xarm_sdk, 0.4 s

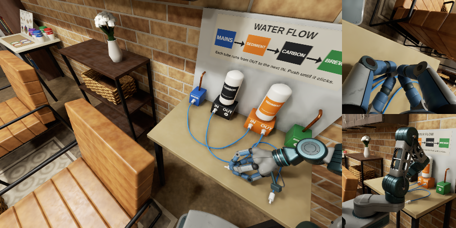R 368 85 64, -19 66 -73, 54 69 48, 11, tips 0 -20 156, 9 0 157, 0 10 157, -22 0 156. Base. Camera 12 201 655, 62 32 -72, 46 -89 0
arm.set_servo_cartesian([367.9, 85.4, 63.8, 146.4, -29.0, 160.1])
arm.set_gripper_position(57)
arm.move_thumb(0.0, -19.9, 156.2)
arm.move_index(8.6, 0.0, 157.0)
arm.move_middle(0.0, 9.8, 157.1)
arm.move_ring(-21.7, 0.0, 156.2)
base.move(0.0, 0.0, 0.0)

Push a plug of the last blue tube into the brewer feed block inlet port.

arm.set_servo_cartesian([388.5, 83.6, 69.0, 146.5, -29.0, 141.3])
arm.set_gripper_position(0)
arm.move_thumb(0.0, -10.9, 151.8)
arm.move_index(-8.9, 0.0, 146.1)
arm.move_middle(0.0, -8.2, 146.1)
arm.move_ring(-5.2, 1.0, 147.6)
base.move(-0.1, 0.0, 0.0)
